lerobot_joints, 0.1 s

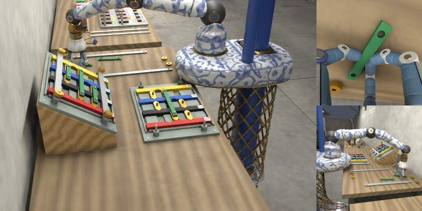R joints 9 73 -25 46 28 65 -103, 660 -202 -1, 0 2 -100, 29 96 2, 9, tips 0 -22 132, 6 5 132, -5 5 132. Torso joints 584. Base. Camera 584 1561 784, -15 -85 -51, -98 18 0
{"j1.pos": 9.4, "j2.pos": 73.2, "j3.pos": -25.5, "j4.pos": 46.4, "j5.pos": 28.0, "j6.pos": 65.0, "j7.pos": -103.1, "grip.pos": 6, "thumb_x.pos": 0.0, "thumb_y.pos": -22.4, "thumb_z.pos": 132.0, "index_x.pos": 6.2, "index_y.pos": 5.2, "index_z.pos": 131.5, "middle_x.pos": -5.0, "middle_y.pos": 5.1, "middle_z.pos": 132.0, "t1.pos": 583.7, "forward.pos": 0.0, "left.pos": 0.0, "turn_left.pos": 0.0}

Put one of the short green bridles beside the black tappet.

{"j1.pos": 8.2, "j2.pos": 70.3, "j3.pos": -26.3, "j4.pos": 50.2, "j5.pos": 28.5, "j6.pos": 64.8, "j7.pos": -103.5, "grip.pos": 0, "thumb_x.pos": 0.0, "thumb_y.pos": -8.8, "thumb_z.pos": 124.7, "index_x.pos": -7.4, "index_y.pos": -5.0, "index_z.pos": 119.2, "middle_x.pos": 7.7, "middle_y.pos": -5.0, "middle_z.pos": 118.7, "t1.pos": 584.1, "forward.pos": -0.1, "left.pos": 0.2, "turn_left.pos": 0.0}
